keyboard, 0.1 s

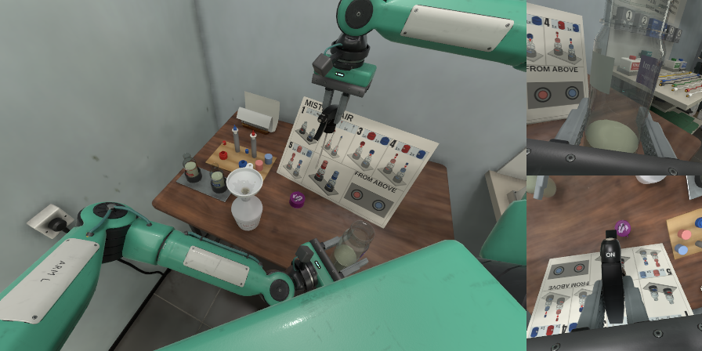R 162 306 447, 0 100 -1, -83 1 55, 21. L 217 523 208, 92 1 40, 40 1 -92, 55. Base. Head -18 49. Camera 668, 0 76 65, 100 0 0

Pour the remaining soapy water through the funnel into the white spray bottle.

R> d1 s1 x21 L> d1 s1 x10
